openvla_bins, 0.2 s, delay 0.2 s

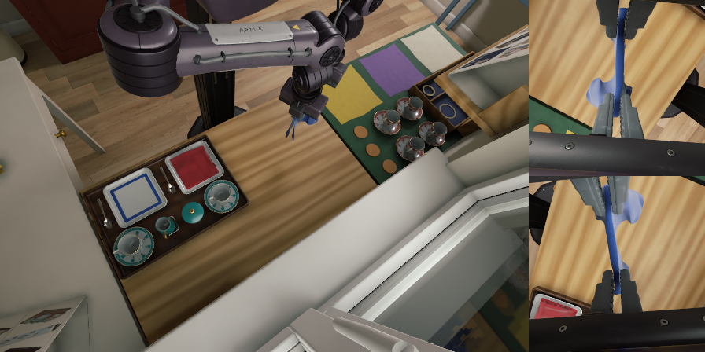R 95 -175 721, -2 19 98, 85 51 -8, 8. L 137 -242 753, -22 50 84, -85 -52 9, 8. Base. Camera 886, 12 -35 -93

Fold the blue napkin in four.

127 129 128 128 128 128 10 127 128 128 128 128 128 10 128 128 128
